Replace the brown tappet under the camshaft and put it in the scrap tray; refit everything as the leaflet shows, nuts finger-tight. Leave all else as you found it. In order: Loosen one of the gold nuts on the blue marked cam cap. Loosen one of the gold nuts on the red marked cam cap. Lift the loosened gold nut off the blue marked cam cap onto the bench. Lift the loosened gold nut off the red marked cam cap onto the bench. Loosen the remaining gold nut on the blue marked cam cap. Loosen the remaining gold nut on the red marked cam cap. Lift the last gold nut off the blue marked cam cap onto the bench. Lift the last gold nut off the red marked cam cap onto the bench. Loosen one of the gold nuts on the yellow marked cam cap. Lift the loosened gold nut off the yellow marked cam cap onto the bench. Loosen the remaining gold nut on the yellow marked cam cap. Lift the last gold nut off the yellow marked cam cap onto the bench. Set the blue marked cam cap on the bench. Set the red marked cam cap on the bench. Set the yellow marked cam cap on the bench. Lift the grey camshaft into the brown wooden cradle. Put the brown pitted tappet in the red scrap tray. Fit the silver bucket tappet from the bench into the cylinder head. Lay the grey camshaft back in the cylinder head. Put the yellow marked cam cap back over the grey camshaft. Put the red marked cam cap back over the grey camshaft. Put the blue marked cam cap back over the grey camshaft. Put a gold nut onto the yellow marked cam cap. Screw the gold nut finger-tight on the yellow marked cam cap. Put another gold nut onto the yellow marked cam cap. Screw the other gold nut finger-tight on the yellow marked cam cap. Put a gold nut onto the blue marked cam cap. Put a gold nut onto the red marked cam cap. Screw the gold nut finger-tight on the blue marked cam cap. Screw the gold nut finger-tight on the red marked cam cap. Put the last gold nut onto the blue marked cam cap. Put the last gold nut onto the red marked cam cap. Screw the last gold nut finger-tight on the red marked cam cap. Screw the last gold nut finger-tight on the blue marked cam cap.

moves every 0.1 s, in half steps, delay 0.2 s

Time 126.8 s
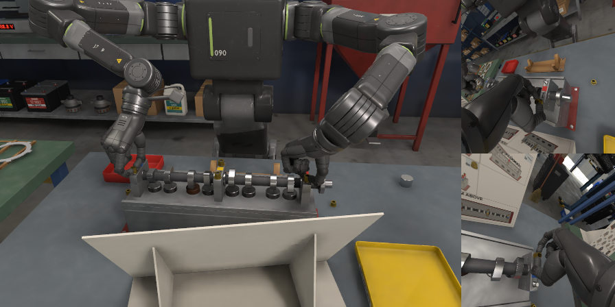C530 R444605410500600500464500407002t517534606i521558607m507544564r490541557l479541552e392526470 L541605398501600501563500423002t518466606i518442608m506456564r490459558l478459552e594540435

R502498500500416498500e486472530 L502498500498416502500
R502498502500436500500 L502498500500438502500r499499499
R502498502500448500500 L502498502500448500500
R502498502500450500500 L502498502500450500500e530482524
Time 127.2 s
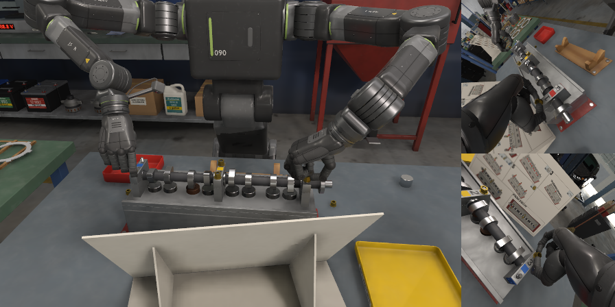C530 R444605410500600501529501404002t518534606i521558608m507545563r490542556l478542551e384523480 L542605398500600500597500477002t519466606i518443608m506456563r490458557l478458551e611538445

R502498502498450500500e500502500 L502498502500448500500
R502498500498448500500e487534506 L502498502500448500500
R502498500500448500500e479562509 L502498502500448500500
R502496500500446500500e482572504 L502498502500448500500
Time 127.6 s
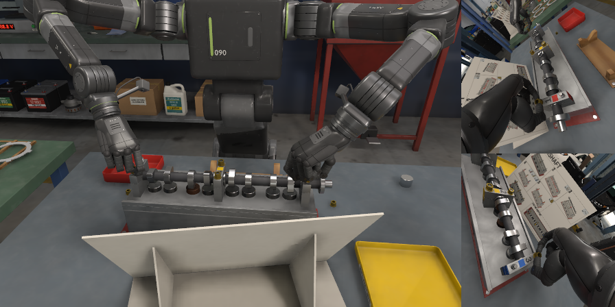C530 R444605409500600501556501417002t518534606i520558608m507545563r490542556l478542551e385520481 L542605397500600501600500508002t519466606i518443608m506456563r490458556l478458551e617535450

R502496502500446500500e488570498 L502498502500448500500
R502496502500446500500e499562492 L502498502500446500500
R504496501500444500500e506556485 L503498504500444500500e495460505
R504496501498442500500e513552478 L503498504500444500500e499480504
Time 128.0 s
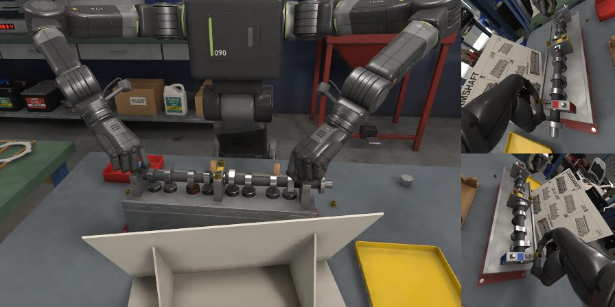C530 R445605409500600501584500446002t518534606i520558608m507545563r490542556l478542551e382532481 L542605397500600500589500546002t519466606i518443608m506456563r490458556l478458551e619529453

R505496503498442500500 L503498504502444500500e509512505
R503496504500438500500 L503498504502438500500e512540502
R503496504500426500500 L503498504500424498500e505558493
R505496503500416500500 L503498504498414498500
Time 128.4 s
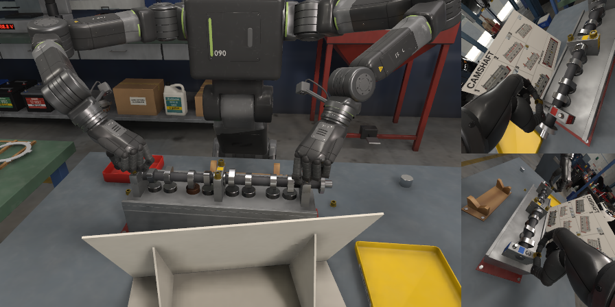C530 R445605409500600500598500482002t518534606i520558608m507545563r490542556l478542551e384542478 L543605398500600501565499576002t518466606i518443608m506456563r490458556l478458551e619525455

R503498504500402500500 L503498504500400500500
R503498504500388500500e580504424 L503498504500386500500e445528451
R503498506498380502500e590490421 L503498506500378500500
R503498506498378502500 L501498506500376498500e406514432
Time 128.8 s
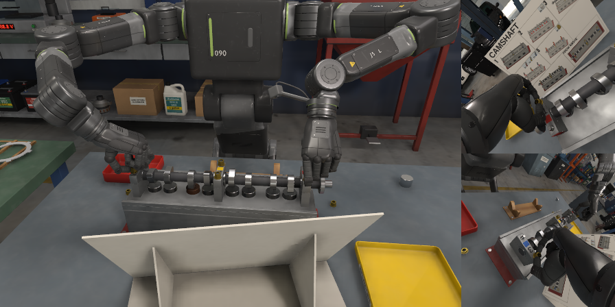C530 R445605409501600500591499541002t518534606i520558608m507545563r490542556l478542551e393545467 L543605398499600501510499599002t518466606i518443608m506456563r490458556l478458551e618533452

R501496506498378502500 L501498506502378498500e400504437
R499496506500378502500 L499496504502376498500
R499500504499378504500e558482468 L499498506502378498500e403496455
R499498504499378504500e545460478 L497498506502378498500e402466465
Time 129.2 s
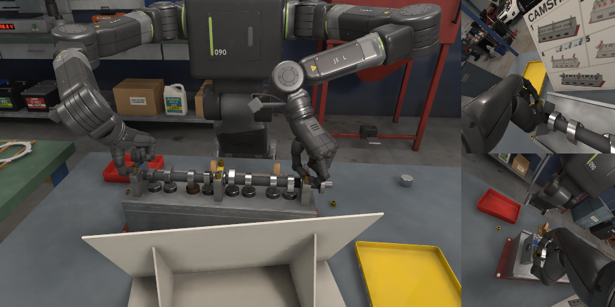C530 R446605410501600500531500595002t518534606i521558608m507545563r490542556l478542551e410543454 L543605398499600499433499575002t518466606i518443608m506456563r490458556l478458551e602536440

R499494504498410502500 L499494504502410498500e428458478
R498492502500456502500t503510495i500490494r500501500 L499490504502454500500
R498488500 L500488502502486500500e490484499
R498488500 L501486504e494482501
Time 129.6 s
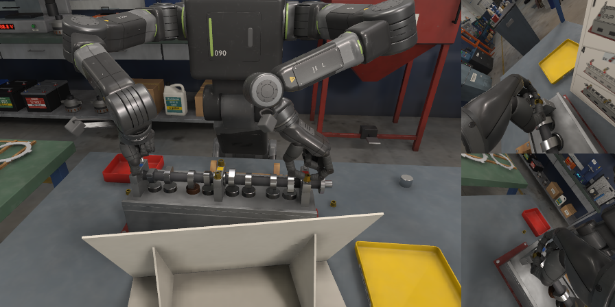C530 R446604411501600500463500593002t519534606i521558608m507545563r490542556l478542551e418538450 L543605399500600499401500515002t518466606i518443608m506456563r490458556l478458551e586532433

R498482502 L501482504e492476501
R498480502e502480500 L499480504e496474503
R500482502 L498482502
hold
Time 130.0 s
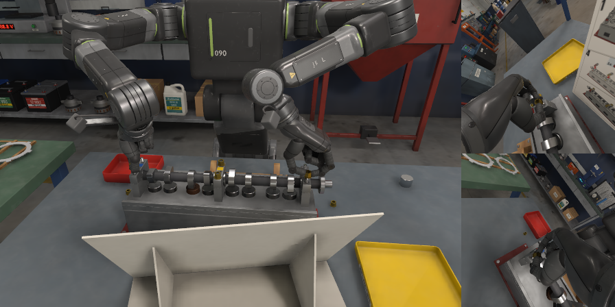C530 R446602411500600500461500592002t519534606i519558608m507545563r490543556l478542551e418537450 L543602399500600499401500512002t518466606i518443608m506456563r490458556l478458551e584528433

hold
hold
R498488502 L505492503500510500500
R498478502500502500500 L511484507500524500500
R495478505500510500500 L523486507500552500500
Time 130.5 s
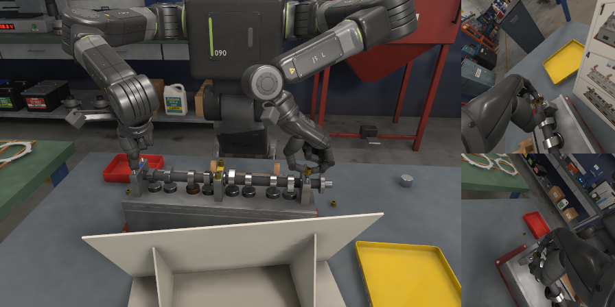C530 R446601410500600500461500592002t520534606i519558608m507545563r490543556l478542551e419534450 L543601399500600500401500512002t518466606i518443608m506456563r490458556l478458551e583526433

R491488507500520500500 L532494510500576500500e571478531
R485504508500534500500 L540500511500594500500e593484544
R479516509500546500500 L542502510500604500500e607488558
R469526510500558500500 L544502510500608500500e619496574
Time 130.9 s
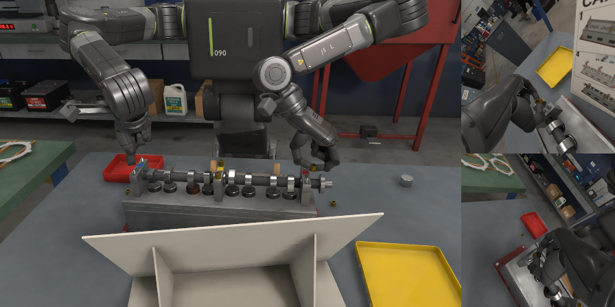C530 R445598411500600500467500594002t520534606i519558608m507545563r490543556l478542551e417533451 L547599400500600500409500542002t518466606i518443608m506456563r490458556l478458551e592523436

R467530513500566500500 L540502513500608502500e625522590
R463534513500572500500 L540502513500610500500e627544604
R463532513498572500500 L540502513500608500500e610542608
R465530511498564500500 L538502511498598500500e582530598
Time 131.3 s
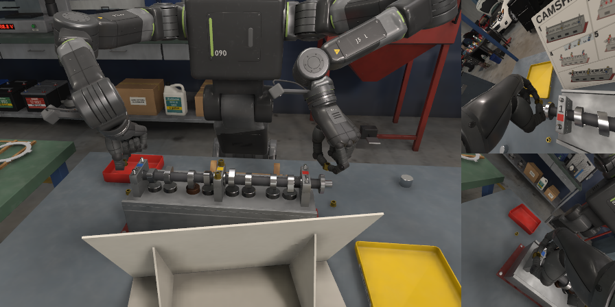C530 R440602412500600500503500600002t520534606i519558608m507545563r490543556l478542551e411537454 L555600401500600501460499592002t518466606i518443608m506456563r490458556l478458551e614523450

R469526510500556500500 L531502508498586502500e555520577
R473524510500552498500t501510495 L529500506500578502500
R475522509500548498500 L527500506500570502500
R477522509500544500500 L525500507500564500500
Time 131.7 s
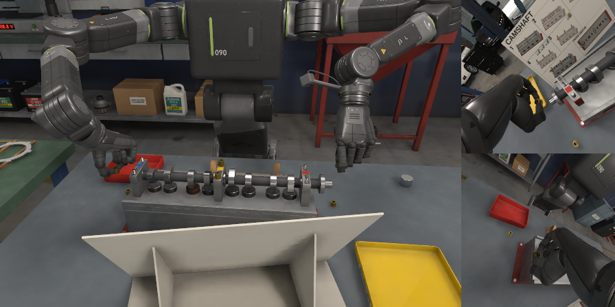C530 R433609414499600500547500588002t520534606i519558608m507545563r490543556l478542551e402541460 L562601404501600500527499596002t518466606i518443608m506456563r490458556l478458551e632529469

R477520507500542500500 L523500507498564500500e513524522
R477524509498544500500e466506533 L523502507500566500500e508532515
R473530510498548500500e464508535 L525504509500570500500e503536504
R471536510498552500500e463510541 L523506509500570500500t499490495i502511493r500499500e499528494
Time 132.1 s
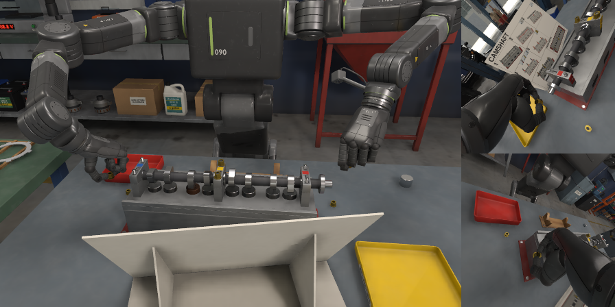C530 R428613416499600501572500569002t519534606i519558608m507545563r490543556l478542551e395544466 L567601405501600500567499575002t518466606i518443608m506456563r490458556l478458551e636532476

R469552512500556498500e464522545 L519522509498564502500
R467562513500560498500e466526545 L517542508498558502500
R465572513500562498500e468528549 L517574508500550500500
R467572511498560500500e472528546 L515598506500544500500
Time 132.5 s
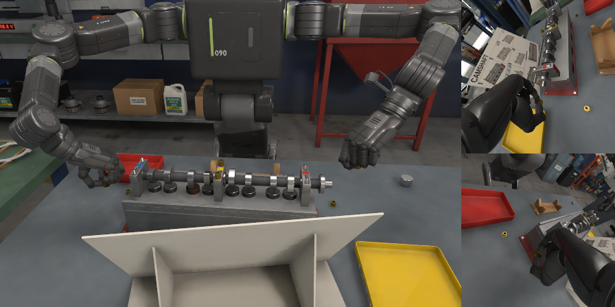C530 R423621417499600500592500540002t519534606i519558608m507545563r490543556l478542551e388546473 L572604406500600500593500538002t517466606i518442608m506456563r490457556l478458551e636538476

R471570510498554500500e479526537 L513618506500540500500
R477562509498542500500 L513622506500538500500
R487550506500526500500 L513618506498532498500
R495540505500512500500 L511606505498526498500
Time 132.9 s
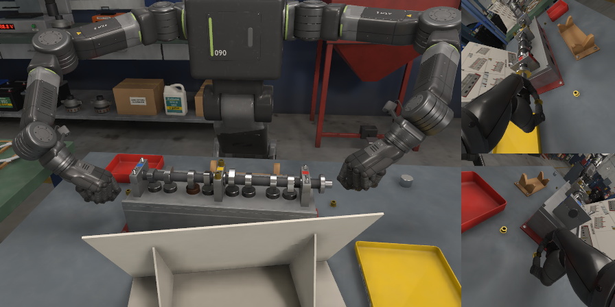C530 R418634419500600501600500504002t519534606i519558608m507545563r490543556l478542551e382552482 L575619407500600500599500510002t517466606i518442608m506456563r490457556l478458551e632543468

R500532502 L507582505498516500500
R500522502498500500500 L503554504
R500510502 L500524502
hold
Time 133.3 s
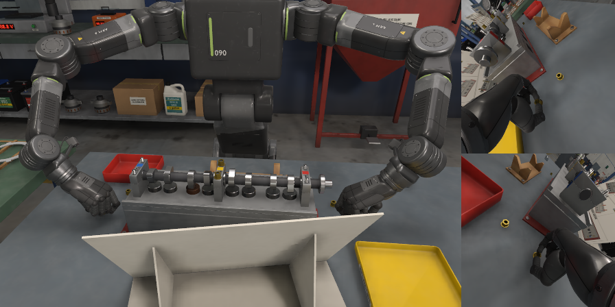C530 R415645420500600501599500488002t519534606i519558608m507545563r490543556l478542551e382556483 L577643408500600500599500488002t517466606i518442608m506456563r490457556l478458551e625554461

L500500502500500498500
hold
Rt500509496 Lt501491496
Rt500505498i501495498 Lt500496498i501506497
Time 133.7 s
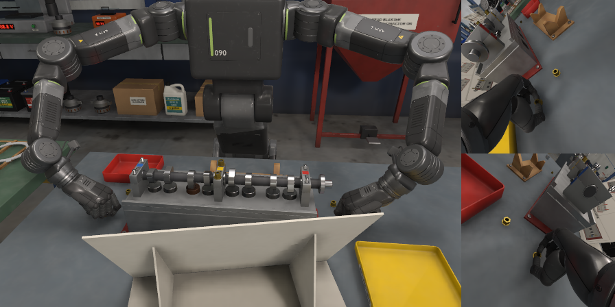C530 R415647420500600500599500488002t519534606i519558608m507545563r490543556l478542551e383557483 L577647408500600500599500488002t517466606i518442608m506456563r490457556l478458551e624555460

Rt500499500i500500501 Lt500501500i500500501
Ri500501500 Li500499500
Rt501498500i500502500 Lt500502500i500498500
Rt501498500i500503499 L500498502t500503500i500497499
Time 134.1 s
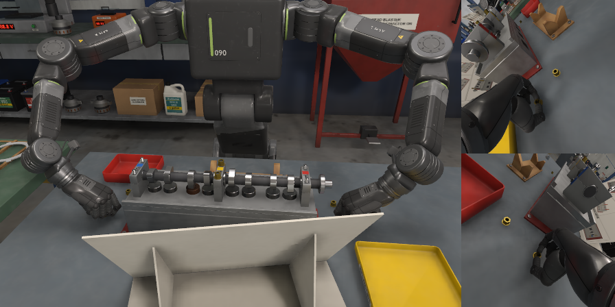C530 R415647420500600500599500488002t519534606i519558608m507545563r490543556l478542551e383557483 L577647408500600500599500488002t517466606i518442608m506456563r490457556l478458551e624555460

Rt500496500i499503500 Lt500504501i500496500
R498494502t499494501i499506500m500499505r500498503l500499501 L498480502t500506501i499493500m500501505r500500503l500501501
R498488502t498497500i499505500m500499506r500498506l501498505 L498454502t500503500m500501507r500500504l501502505e511474507
R500480502m500500507r500498506l500498504 L496420501500504500500m500502507r500504505l500502504e516458510
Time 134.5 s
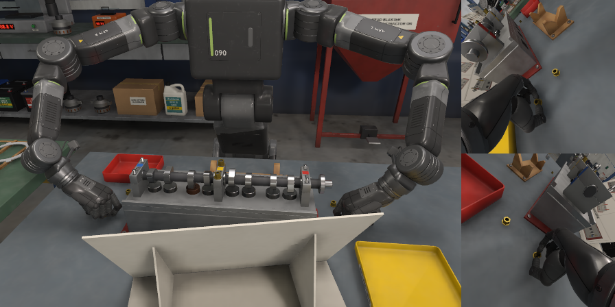C530 R415647420500600500599500488007t520531606i519561608m507545563r490543556l478542551e383557483 L577647408500600500599500488007t517470606i518439608m506456563r490457556l478458551e624555460

R500474502m500500506r500500503l501499506 L492392503500506500500m500500506r500502506l501501506e521450517
R499468504500504500500m500500505r500500502 L486374504500510500500m500500504r500500503e521450521
R497462505500506500500r500500502l501500504 L484366504500510500500m500499503r500499503l501501504e516454516
R495456509500510500500m500500502r500499503l500500502 L476378503500516500500r500500502l500500502e505462503
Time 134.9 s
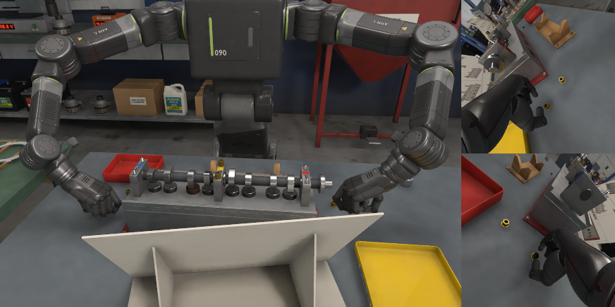C530 R415644420500600500599500488012t518528606i518566608m507544570r490540562l478539555e382555484 L576633408500600500599500486012t517473606i517433608m506457571r490460562l478460555e627548462

R493452511500514500500r500500502 L467402507502524500500r500501502e492470489
R494448513500516500500r500500502l500500501 L448430507502538500500m500500501l500500501e475478467
R492450515500518500500 L431452510500550500500e458488445
R492448515500518500500e479472539 L409460513500564500500r500500501e438486430
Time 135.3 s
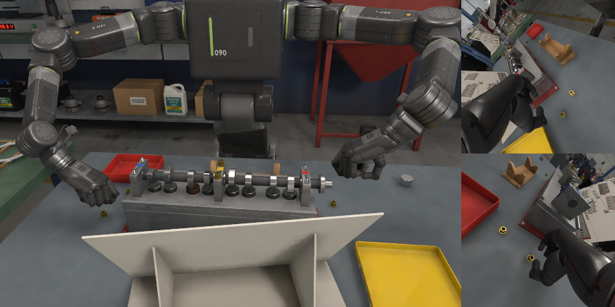C530 R414637421500600500599500483012t518528606i518566608m507544574r490540564l479539559e379550488 L573612408500600499598500478013t517473606i517433608m506457574r490459565l478461559e629540464

R492448515500520500500e483472539 L393458517502576500500e420484416
R492446513500520498500e485472538 L381464516500586500500e397484409
R490450516500518498500 L377482519500590500500e379496410
R490450516500518500500 L371496520500594500500e361502416
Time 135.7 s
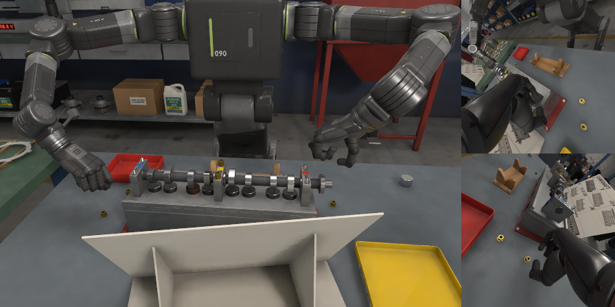C530 R413625424499600500595501470012t518528606i518566608m507544574r490540566l478539560e374545496 L555601410500600499579499438013t517473606i517433608m506457574r490460566l478461560e618537451

R492448515500518500500 L371498520500594500500e345500426
R494446515500520500500 L368498522500598500500e330496441
R494450517500520500500 L372498522500596500500e325500457
R494454517502518500500 L376502521500594500500e327504477
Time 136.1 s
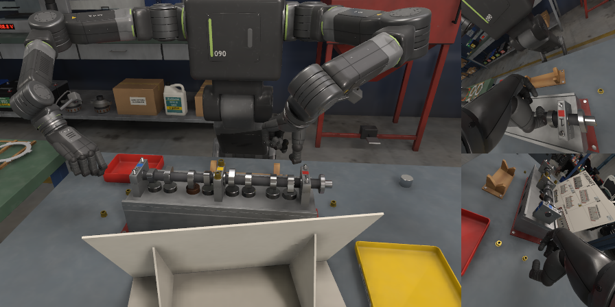C530 R411616426500600500591500458012t518528606i518566608m507544574r490540566l478539560e372541504 L530599413500600500526500403013t517473606i517433608m506457574r490459566l478461560e592537434

R496452515500516500500 L379498519500590500500e332504497
R497458510500514500500 L401504518500576500500e360504509
R497466510500512500500 L433514513500552500500
R499474508500508500500 L467528507498528502500
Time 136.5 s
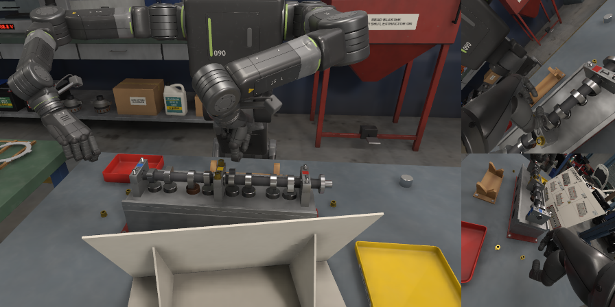C530 R409607429500600500584500446012t518528606i518566608m507544574r490540566l478539560e370539512 L504599417500600500462500408013t517473606i517433608m506457574r490459566l478461560e558537429

R501478506500506500500 L490538501498512502500
R503486504500504502500 L502534500
hold
L500502502
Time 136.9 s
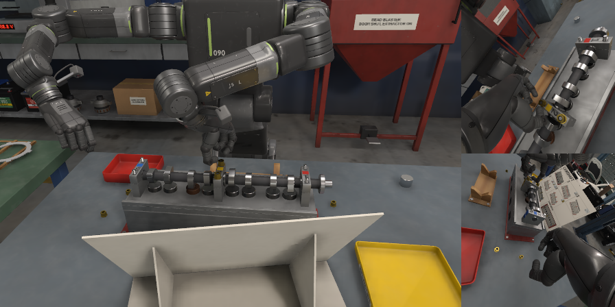C530 R408601430500600500581500441012t518528606i518566608m507544574r490540566l478539560e370538516 L495604418500600500440500420013t517473606i517433608m506457574r490459566l478461560e544540431

hold
hold
hold
hold
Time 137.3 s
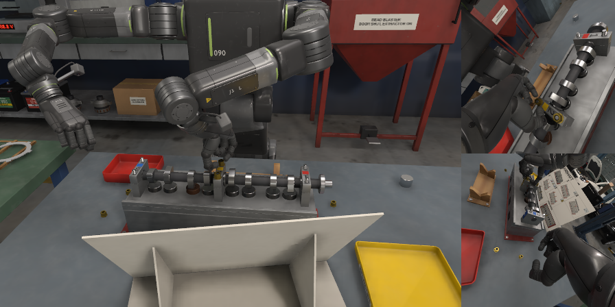C530 R408601430500600500580500440012t518528606i518566608m507544574r490540566l478539560e369538516 L495606418500600500440500420013t517473606i517433608m506457574r490459566l478461560e544541431

R504496501 L504498501
R506494503 L506498501
hold
hold
hold
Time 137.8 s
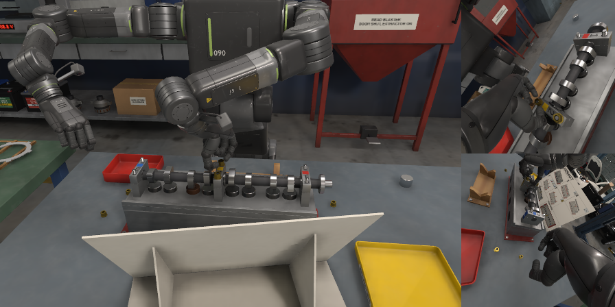C530 R408601431500600500580500440012t518528606i518566608m507544574r490540566l478539560e369538516 L495607418500600500440500420013t517473606i517433608m506457574r490459566l478461560e544541430

Lt500497500i500504499
Lt501495500i501506499
hold
Lt500497500i500505500
Li500504500
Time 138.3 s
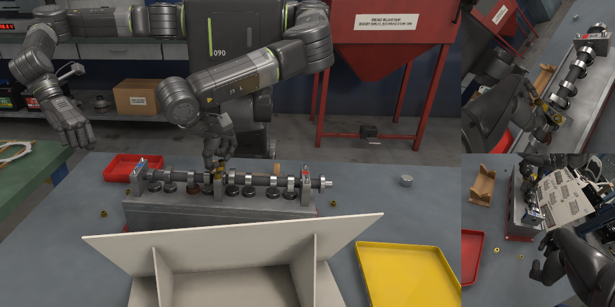C530 R408600431500600500580500440012t518528606i518566608m507544574r490540566l478539560e369538516 L495606418500600500440500420009t517471606i518436608m506457574r490459566l478461560e545541430

Lt500499500i501505500
Lt500503500i501505500
Lt500501500i500501500
Lt501492496i501506496m500500498r500500498l501500499
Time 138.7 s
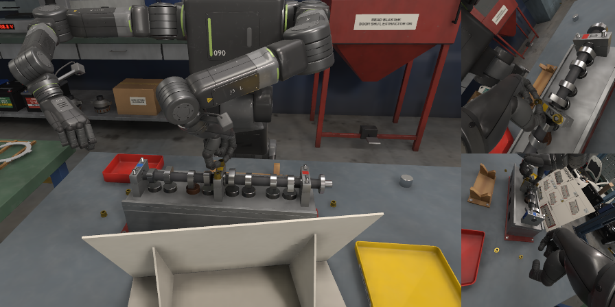C530 R408600431500600500580500440012t518528606i518566608m507544574r490540566l478539560e369538516 L495606418500600500440500420004t517468606i518441608m506457574r490459566l478461560e545541430

Lt502484492i503513491m500500497r500500497l501500497
Lt503480489i504517488m500500497
Lt502482490m500500497r500500497
Lt502481490i504519488m500500497r500500497l501500497
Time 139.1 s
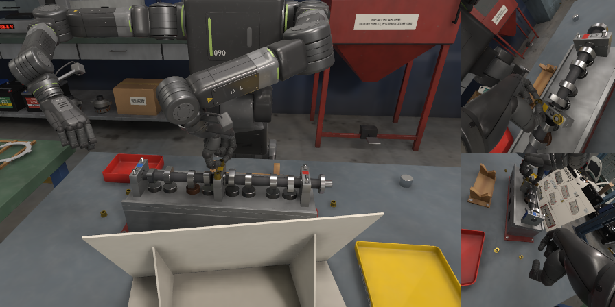C530 R409600431500600500580500440012t518528606i518566608m507544574r490540566l478539560e369538516 L495607418500600500440500420002t518467606i518443608m506457573r490459565l479461559e545541430

L500498502t502481489m500500497
Li504519487m500500497r500500497
L500498502500498500500m500500497r500499497l500500498
hold
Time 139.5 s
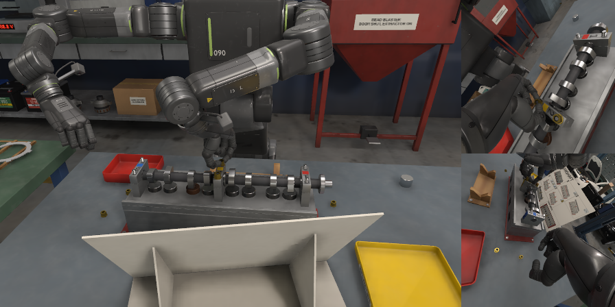C530 R409600431500600500580500440012t518528606i518566608m507544574r490540566l478539560e369538516 L495606418500600500440500420001t518466606i519442608m506457569r490460561l479461555e545541430

Lm500500497r500499497l500499498
L500498502500498500500
L500498502500490500500
L500498502500482500500m500499498r500499499l500499499
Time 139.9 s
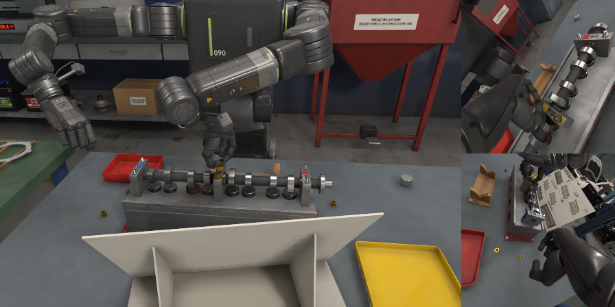C530 R409600431500600500580500440012t518528606i518566608m507544574r490540566l478539560e370538516 L495606418500600500441500420001t518466606i519442608m506456565r490459558l479460553e544541431

L500498502500474500500
L500498502500470500500
L498498502500468500500m500499499r499499499l500499499
L498498502498468500500
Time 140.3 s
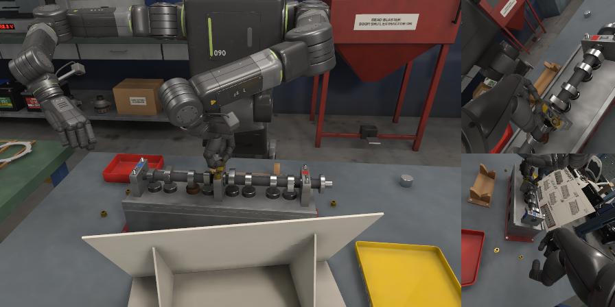C530 R409600431500600500580500440012t518528606i518566608m507544574r490540566l478539560e370538516 L495606418501600501451501413002t517466606i519442608m506456563r490458557l479459551e545542430

L498498502498464502500
L498498502498458502500
L498498500500450502500
L500498500500440500500
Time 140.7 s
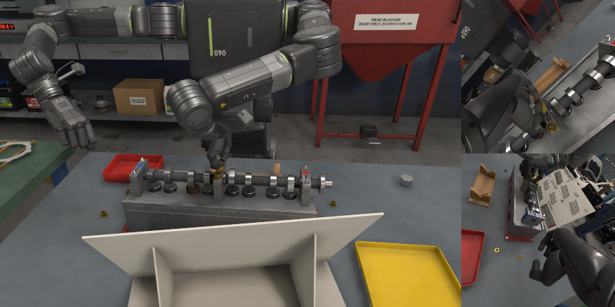C530 R409600431500600500580500440012t518528606i518566608m507544574r490540566l478539560e369538516 L495606418500600500472500404002t517466606i519442608m506455562r490457556l478458551e549544430

L500498500500422500500e564502495
L500498500498406500500
L500498498498394500500e602494504
L502498498500390502500
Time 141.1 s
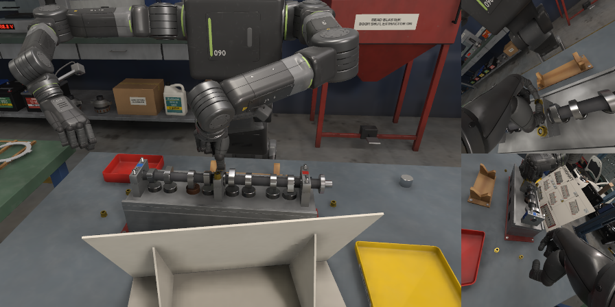C530 R408600431500600500580500440012t518528606i518566608m507544574r490540566l478539560e369538516 L495606418501600500517500402002t518466606i519442608m506455562r490457556l478458551e558545429

L502498498500386502500e605482516
L504498497500388500500
L504498497500392500500e573454518
L504498499500400500500e547428516
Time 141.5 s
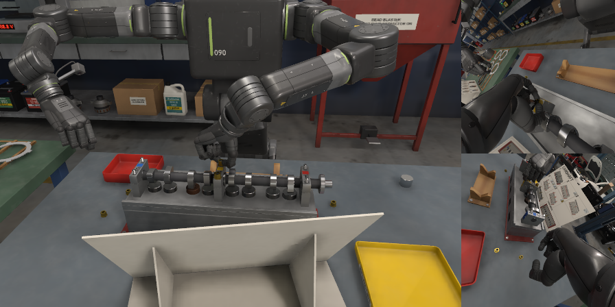C530 R409600431500600500580500440012t518528606i518566608m507544574r490540566l478539560e369538516 L495606417500600500580500440002t518466606i519443608m506455562r490457556l478458551e578544430

L504498499498418502500
L504498499498436502500e499418510
L504500499500448500500
L504500499500450500500e473426508
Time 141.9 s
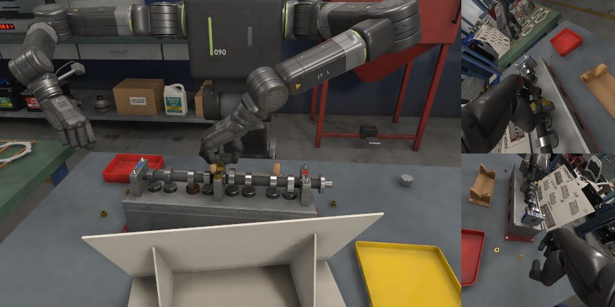C530 R408600431500600500580500440012t518528606i518566608m507544574r490540566l478539560e369538516 L495606417500600500600500499002t518466606i519443608m506455562r490457556l478458551e589531434

R502496500 L504500501502452500500e480458505
L504500501502448500500e504508499
L504500501502444500500e524552495
L504500501500442500500e527578492
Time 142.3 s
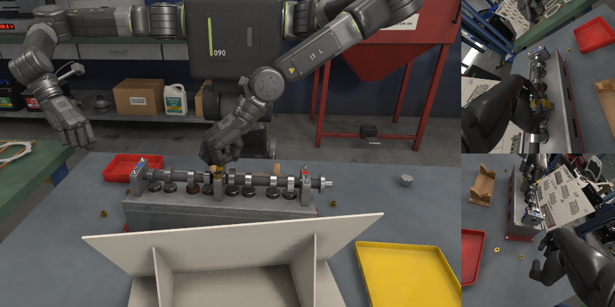C530 R408600431500600500580500440012t518528606i518566608m507544574r490540566l478539560e369538516 L495606417500600500595500531002t518466606i519442608m506455562r490457556l478458551e585518435

L504500501500434500500
L506500501500414498500
L505500503500396498500
L505498503500388500500e424528478
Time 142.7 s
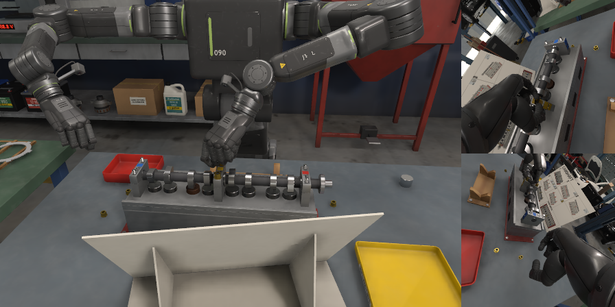C530 R409600431500600500580500440012t518528606i518566608m507544574r490540566l478539560e369538516 L495606417500600500574500567002t518466606i519442608m506455562r490457556l478458551e589530434

Re500502500 L505498503500386500500e404520479
L505500503500386500500e395510484
Re500506500 L505500505500386498500e393514488
L503498506502384498500
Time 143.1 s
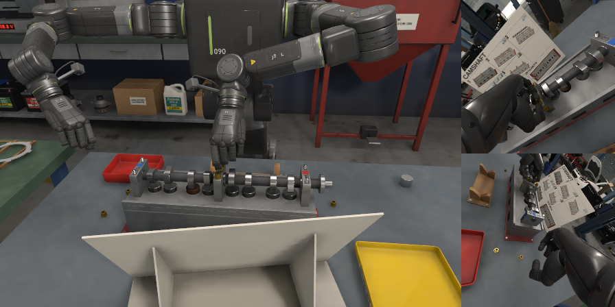C530 R408600430500600500580500440012t518528606i518566608m507544574r490540566l478539560e370537516 L496606417499600500517500598002t518466607i519443608m506455562r490457556l478458551e576535430

L503500506502386498500e407524501
L503500506502386498500e408490507
L503500506502386498500e409456514
Re500498500 L501498506502386500500
